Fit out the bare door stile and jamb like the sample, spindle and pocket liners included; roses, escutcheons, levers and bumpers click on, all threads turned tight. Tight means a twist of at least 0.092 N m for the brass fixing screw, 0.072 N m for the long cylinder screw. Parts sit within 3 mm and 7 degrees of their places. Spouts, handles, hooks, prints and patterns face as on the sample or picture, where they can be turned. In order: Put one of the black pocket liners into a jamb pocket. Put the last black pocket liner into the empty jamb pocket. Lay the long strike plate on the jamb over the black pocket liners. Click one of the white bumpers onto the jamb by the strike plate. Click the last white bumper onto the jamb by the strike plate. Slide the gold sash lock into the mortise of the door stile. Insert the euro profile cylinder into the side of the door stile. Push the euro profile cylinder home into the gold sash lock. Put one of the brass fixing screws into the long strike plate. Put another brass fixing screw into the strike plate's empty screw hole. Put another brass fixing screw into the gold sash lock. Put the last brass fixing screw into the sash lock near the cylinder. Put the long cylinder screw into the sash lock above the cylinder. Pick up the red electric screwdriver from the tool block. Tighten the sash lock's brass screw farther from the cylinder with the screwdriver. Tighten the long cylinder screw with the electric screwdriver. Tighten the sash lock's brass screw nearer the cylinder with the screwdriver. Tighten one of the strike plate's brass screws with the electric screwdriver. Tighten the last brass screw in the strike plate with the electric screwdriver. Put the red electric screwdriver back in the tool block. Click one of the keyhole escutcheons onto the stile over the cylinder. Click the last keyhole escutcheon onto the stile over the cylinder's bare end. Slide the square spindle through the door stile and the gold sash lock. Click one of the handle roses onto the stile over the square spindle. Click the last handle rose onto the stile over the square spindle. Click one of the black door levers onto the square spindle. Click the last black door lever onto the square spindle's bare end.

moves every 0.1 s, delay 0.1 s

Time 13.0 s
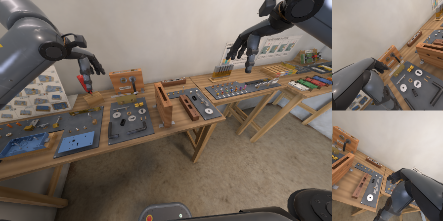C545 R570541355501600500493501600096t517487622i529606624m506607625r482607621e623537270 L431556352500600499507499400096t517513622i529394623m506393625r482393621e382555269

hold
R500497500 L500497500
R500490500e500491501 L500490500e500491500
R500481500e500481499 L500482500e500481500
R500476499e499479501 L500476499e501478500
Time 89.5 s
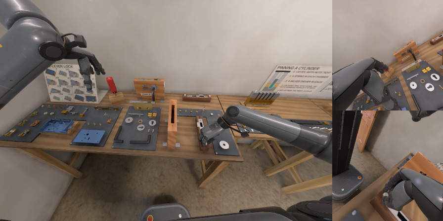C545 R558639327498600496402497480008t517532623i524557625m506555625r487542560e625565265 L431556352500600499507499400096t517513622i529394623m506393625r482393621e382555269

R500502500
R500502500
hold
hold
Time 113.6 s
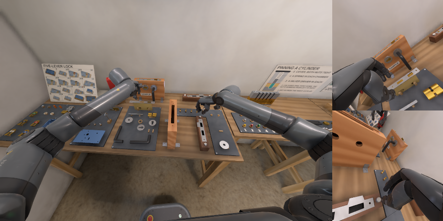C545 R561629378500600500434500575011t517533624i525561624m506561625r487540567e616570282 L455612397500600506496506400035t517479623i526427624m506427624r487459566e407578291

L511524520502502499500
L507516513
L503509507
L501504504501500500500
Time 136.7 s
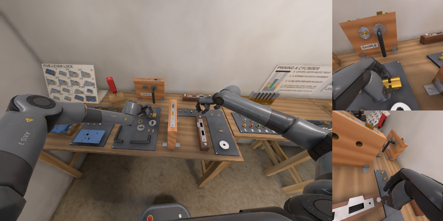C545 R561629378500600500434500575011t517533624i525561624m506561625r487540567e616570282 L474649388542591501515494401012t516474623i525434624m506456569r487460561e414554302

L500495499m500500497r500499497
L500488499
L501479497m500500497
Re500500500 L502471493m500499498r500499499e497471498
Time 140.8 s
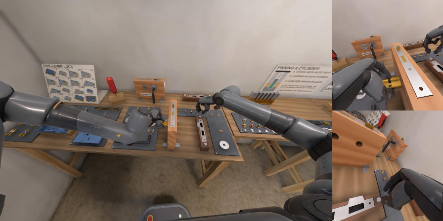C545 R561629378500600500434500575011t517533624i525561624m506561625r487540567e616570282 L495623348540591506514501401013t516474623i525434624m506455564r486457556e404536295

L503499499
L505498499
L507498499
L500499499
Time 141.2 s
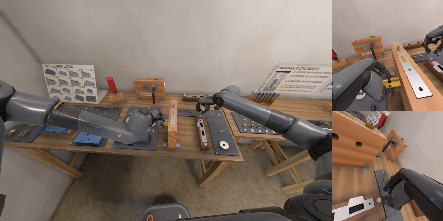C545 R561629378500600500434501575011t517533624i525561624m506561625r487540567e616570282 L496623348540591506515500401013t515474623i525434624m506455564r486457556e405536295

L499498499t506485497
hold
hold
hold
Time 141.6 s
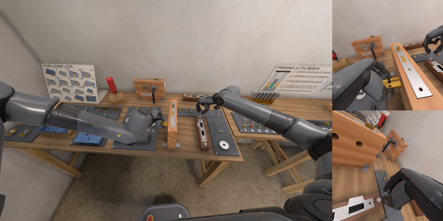C545 R561629378500600500434500575011t517533624i525561624m506561625r487540567e616570282 L496622348540591506514501401013t516474623i525434624m506455564r486457556e404537295

hold
L498499500
L495499500
L495500500
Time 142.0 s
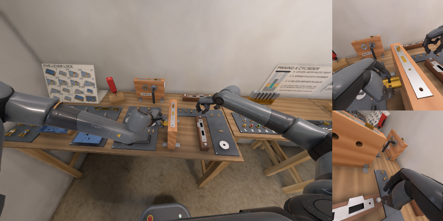C545 R561629378500600500434500575011t517533624i525561624m506561625r487540567e616570282 L495622348540591506514501401013t517474623i525434624m506455564r486457556e404537295

hold
L498499500
L499499500
L499499499
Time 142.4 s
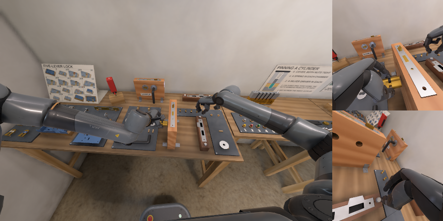C545 R561629378500600500434500575011t517533624i525561624m506561625r487540567e616570282 L494622348540591506514501401013t517474623i525434624m506455564r486457556e403537294

hold
L500500500
hold
hold
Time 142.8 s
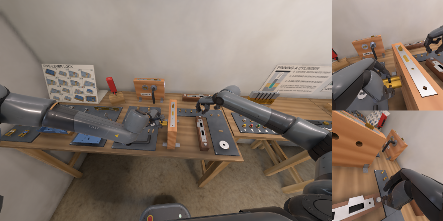C545 R561629378500600500434500575011t517533624i525561624m506561625r487540567e616570282 L494622348540591506514501401013t517474623i525434624m506455564r486457556e403537294

L500499500498500501500
L500499500496500501500
L501499501493500502500
L501499501492501502500
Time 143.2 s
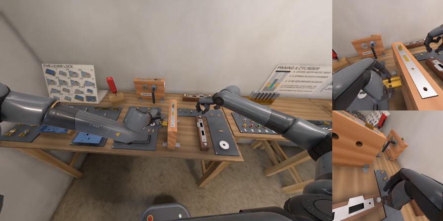C545 R561629378500600500434500575011t517533624i525561624m506561625r487540567e616570282 L494623348540592504514499401013t517474623i525434624m506455564r486457556e404535294

L500499501494501502500
L500499500496500501500
hold
L500499500499500500500
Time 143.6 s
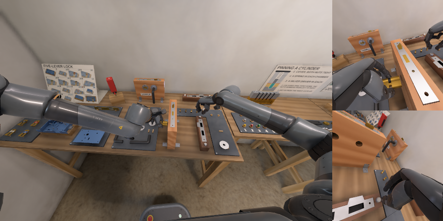C545 R561629378500600500434500575011t517533624i525561624m506561625r487540567e616570282 L494623348537593495514489402013t517474623i525434624m506455564r486457556e406531295

hold
hold
hold
hold
hold
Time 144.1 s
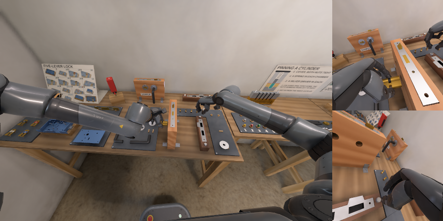C545 R561629378500600500434500575011t517533624i525561624m506561625r487540567e616570282 L494622348537593494514488402013t517474623i525434624m506455564r486457556e407531295

L500499499502500500500
L500498498504500500500e498501499
L500498497506500500500e497504499
L501498497508500499500
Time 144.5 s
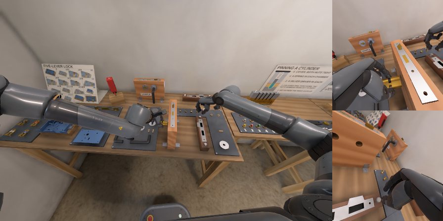C545 R561629378500600500434500575011t517533624i525561624m506561625r487540567e616570282 L494622348537593498514492401013t517474623i525434624m506455564r486457556e406531295

L501499497507500499500
L500499499504499499500
L500498500502499500500
L501499499501500500500
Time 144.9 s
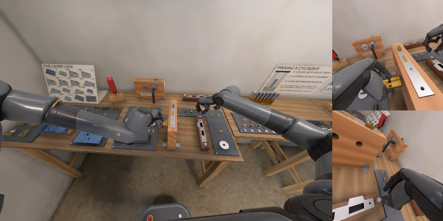C545 R561630378500600500434500575011t517533624i525561624m506561625r487540567e616570282 L494622348538592506514500401013t517474623i525434624m506455564r486457556e405535295

hold
hold
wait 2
L501500500
L502501501501500500500
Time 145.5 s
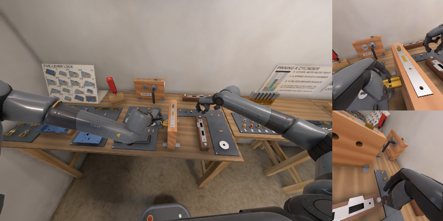C545 R561630378500600500434500575011t517533624i525561624m506561625r487540567e616570282 L495622348538592506514501401013t517474623i525434624m506455564r486457556e405535295

L502501501
L501501501
L501501500
hold
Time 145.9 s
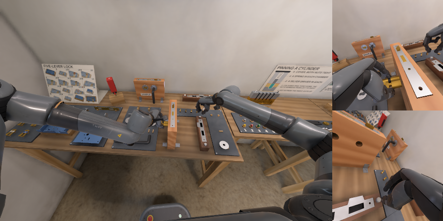C545 R561630378500600500434500575011t517533624i525561624m506561625r487540567e616570282 L495623348538592507514501401013t517474623i525434624m506455564r486457556e405536296

L501499500
L502499499
L504499499
L505499499
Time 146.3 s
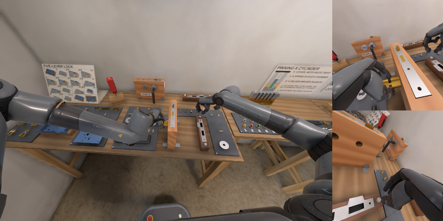C545 R561630378500600500434500575011t517533624i525561624m506561625r487540567e616570282 L496623348538592507514502401013t517474623i525434624m506455564r486457556e406536296

L506499499
L506499499
L505499499
L505499499
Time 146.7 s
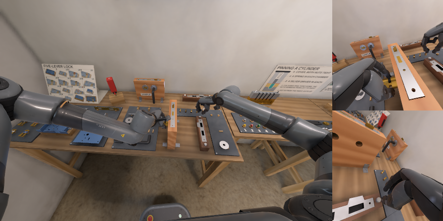C545 R561630378500600500434500575011t517533624i525561624m506561625r487540567e616570282 L499623348538592507514501401013t517474623i525434624m506455564r486457556e407537297

L505499499e506497503
L505499499
hold
L502499499
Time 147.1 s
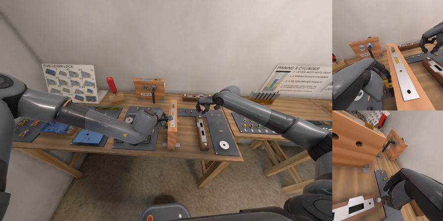C545 R561630378500600500434501575011t517533624i525561624m506561625r487540567e616570282 L501623348538592507514501401013t517474623i525434624m506455564r486457556e409536298

hold
hold
Lt502488497i499512497
Lt501496499i500504499
Lt500501500i500499500
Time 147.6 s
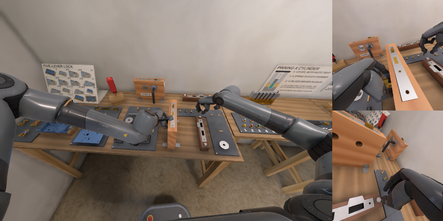C545 R561630378500600500434500575011t517533624i525561624m506561625r487540567e616570282 L501623348538592507514501401013t517474623i525434624m506455564r486457556e410536298

Lt500502500i500499500
Lt500502500i500499500
Lt500502500i500499500
Lt500506500i500495500m500500502r500501502
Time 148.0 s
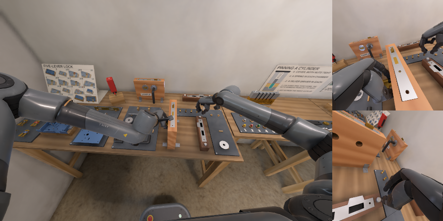C545 R561630378500600500434500575011t517533624i525561624m506561625r487540567e616570282 L501623348538592507514502401017t517476623i525431625m506455564r486457556e409536298

Lt501507500i501493500m500501505r500501505
Lt500506500i500495500m500502507r500500506
Lm500501507r500501505
Lt500503501m500500506r500501505
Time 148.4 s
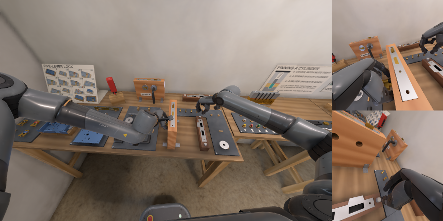C545 R561630378500600500434500575011t517533624i525561624m506561625r487540567e616570282 L501623348538592507514502401024t517482623i526425625m506456568r487458560e409536298

Lr500501504
Lr500501503
Lt501501500m500500501r500501502
hold
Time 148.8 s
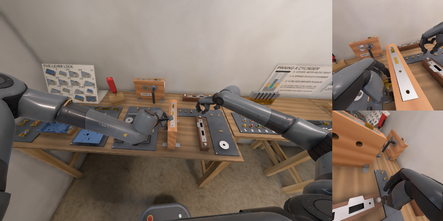C545 R561630378500600500434500575011t517533624i525561624m506561625r487540567e616570282 L501623348538592507514502401026t516484624i526425625m506456574r487460566e409536298

Lt501500500
hold
hold
L501500500t502500500
hold
Lt502499500
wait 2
L494500500
L486500501
L476501502
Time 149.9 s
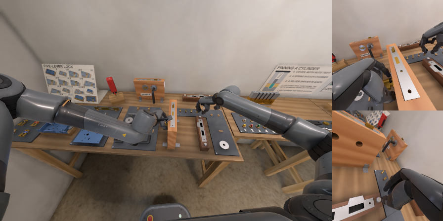C545 R561630378500600500434500575011t517533624i525561624m506561625r487540567e616570282 L499623348538592507514502401026t518483624i526425625m506456574r487460567e408536298

L473500504t499500500
L481499512e491495492
L493499520
L501499521
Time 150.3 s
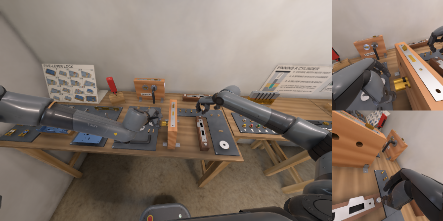C545 R561629378500600500434500575011t517533624i525561624m506561625r487540567e617570282 L491622352538592507514502401025t517483624i526425625m506456574r487460567e403535294

L503499516
L502499509
hold
hold
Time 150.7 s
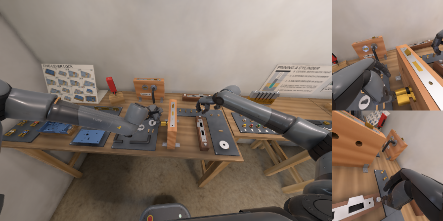C545 R561629378500600500434500575011t517533624i525561624m506561625r487540567e616570282 L491622357538592507514501401026t517483624i526425625m506456574r487460567e404535295

hold
hold
L501501499
L503501498
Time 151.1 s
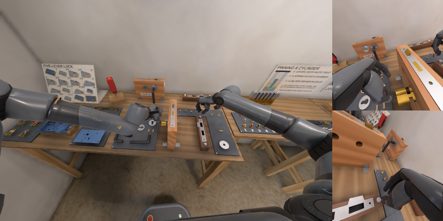C545 R561629378500600500434500575011t517533624i525561624m506561625r487540567e616570282 L491622357538592507514502401026t517483624i526425625m506456574r487460567e405535295

L504501498
L505500499
L506500500
L507500500
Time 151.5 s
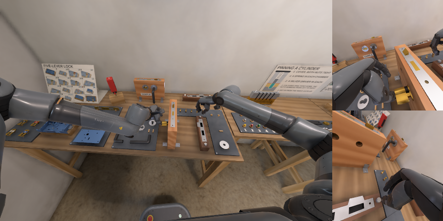C545 R561629378500600500434500575011t517533624i525561624m506561625r487540567e616570282 L493622357538592507514501401025t516483624i526425625m506456574r487460567e406535296

L506500499t501500500
L506500499
L506500499
L506500499
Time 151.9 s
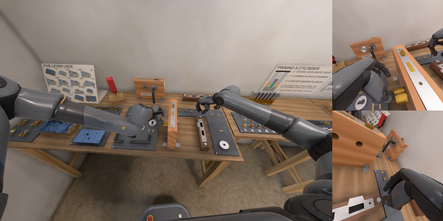C545 R561629378500600500434500575011t517533624i525561624m506561625r487540567e616570282 L495622357538592507514502401024t516482624i526425625m506456574r487460567e407536297

L506499499e506496503
L507498499t503502500e506495503
L508496498t504503500e506498503
L501500500t506503500
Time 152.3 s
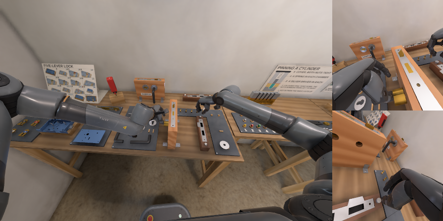C545 R561629378500600500434501575011t517533624i525561624m506561625r487540567e617570282 L497622357538592507514501401023t513480623i526425625m506456574r487460567e409535298

L500502499t506504501
L498502500t501501500
Lt498499500
R499500500 L498500500
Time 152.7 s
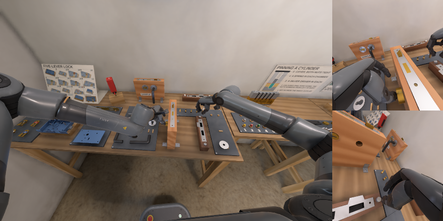C545 R561630378500600500434500575011t517533624i525561624m506561625r487540567e616570282 L497623357538592507514502401027t519484624i526425625m506456574r487460567e408536298

R499500500
hold
L497501500
L493501500
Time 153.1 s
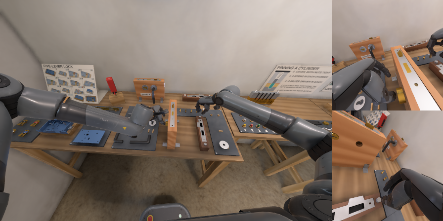C545 R561630378500600500434500575011t517533624i525561624m506561625r487540567e616570282 L496623357538592507514502401025t517483623i526425625m506456574r487460567e408536298

L487500500
L483499501
L484500501
L488500501
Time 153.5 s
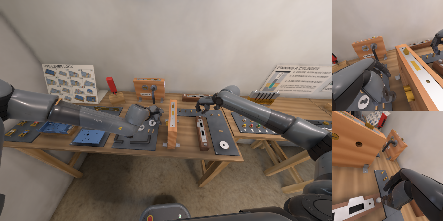C545 R561630378500600500434500575011t517533624i525561624m506561625r487540567e616570282 L491623357538592507514502401025t517483623i526425625m506456574r487460567e405536295

L493500500
R501500500
hold
hold
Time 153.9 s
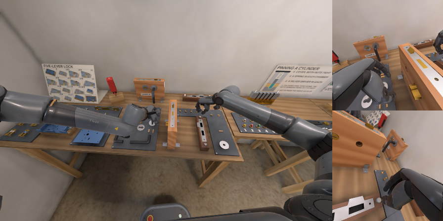C545 R561630378500600500434500575011t517533624i525561624m506561625r487540567e616570282 L488623357538592507514501401025t517483623i526425625m506456574r487460567e402536294

hold
L499499501
hold
L503500500e504495502
L508500499e508497505
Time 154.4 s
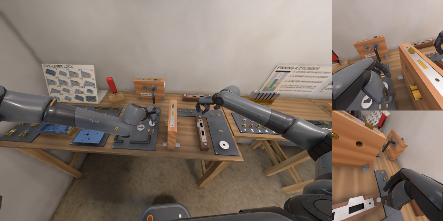C545 R561629378500600500434500575011t517533624i525561624m506561625r487540567e616570282 L488623357538592507514501401025t517483623i526425625m506456574r487460567e402536293

L513499499
L516499499
L516499499
L513499499
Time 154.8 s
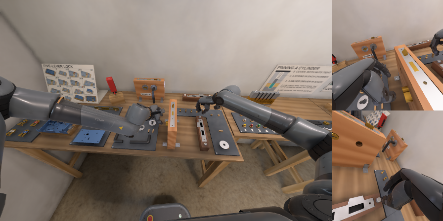C545 R561629378500600500434500575011t517533624i525561624m506561625r487540567e616570282 L494622357538592507514501401025t517483623i526425625m506456574r487460567e406535296

L507499499
L502500500
L500500500
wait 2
L501499499
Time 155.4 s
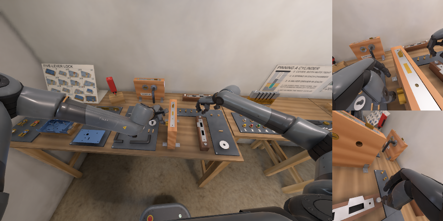C545 R561629378500600500434500575011t517533624i525561624m506561625r487540567e616570282 L496622357538592507514502401025t517483623i526425625m506456574r487460567e409535298

L503498499
L505497499
L505497500
L505497500
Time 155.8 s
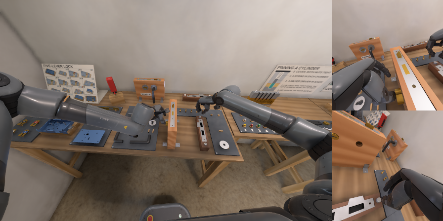C545 R561629378500600500434500575011t517533624i525561624m506561625r487540567e616570282 L498621357538592507514501401025t516482623i526425625m506456574r487460567e409535298

hold
hold
hold
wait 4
L494499500
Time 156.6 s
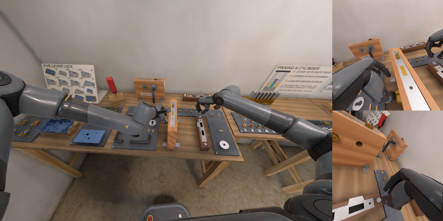C545 R561629378500600500434500575011t517533624i525561624m506561625r487540567e616570282 L499621357538592507514502401025t516482623i526425625m506456574r487460567e410535299

L489499501
L484500501e491496493
L482501501
L485500501
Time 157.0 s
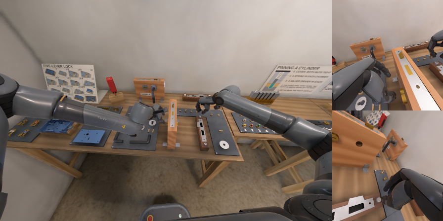C545 R561629378500600500434500575011t517533624i525561624m506561625r487540567e616570282 L495621357538592507514502401025t516482623i526425625m506456574r487460567e407534297

L490500500
L495500500
L497500500
L499500500
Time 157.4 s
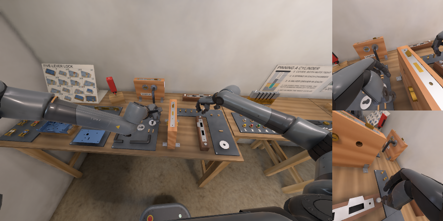C545 R561629378500600500434500575011t517533624i525561624m506561625r487540567e616570282 L490621357538592507514502401025t516482623i526425625m506456574r487460567e404534294

hold
hold
R500501503501502499500t500497500i500502500m500502500
R500503508502503497500
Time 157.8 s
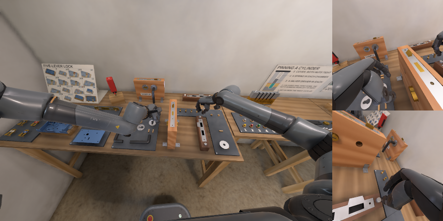C545 R561629378500600500434500575011t517533624i525561624m506561625r487540567e616570282 L490621357538592507514502401025t516482623i526425625m506456574r487460567e404534294

R499505514503506496500
R498507519504508495500
R497509523505509493500
R497510526505510492500
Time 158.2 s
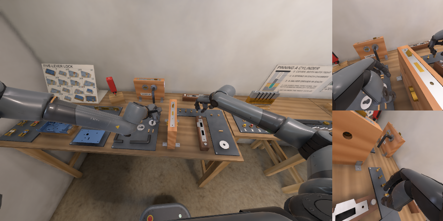C545 R561632385507600504442501581016t517530624i525563624m506563625r487540567e613572285 L490621357538592507514502401025t516482623i526425625m506456574r487460567e404534294

R498509524505510492500
R498508520505509493500
R499506513503506495500
R500503508502504498500
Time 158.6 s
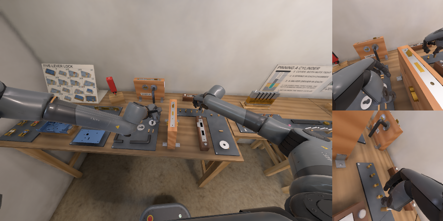C545 R560636395519598508454501589016t517530624i525563624m506563625r487540567e606578291 L490621357538592507514502401025t516482623i526425625m506456574r487460567e404534294

R501501504502502499500
R501501502501501499500
hold
hold
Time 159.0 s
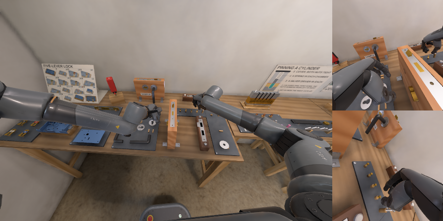C545 R561636397521597509456501590016t517530624i525563624m506563625r487540567e604579292 L490621357538592507514502401025t516482623i526425625m506456574r487460567e404534294

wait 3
R500505500
R500511500
R500516501
R501516501
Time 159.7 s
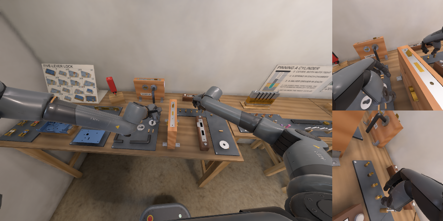C545 R561638397521597509456501590016t517530624i525563624m506563625r487540567e603580292 L490621357538592507514502401025t516482623i526425625m506456574r487460567e404534294

R501514500
R500509500
R501505500
hold
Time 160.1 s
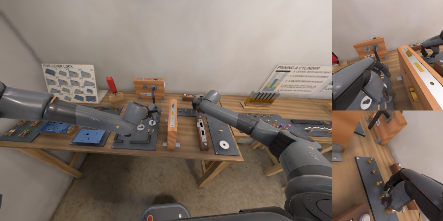C545 R561644397521597509456501590016t517530624i525563624m506563625r487540567e602583292 L490621357538592507514502401025t516482623i526425625m506456574r487460567e404534294

R500501500
Rt500504500i500499500m500497500
Rt500506500i500497500m500495500
Rm500495500
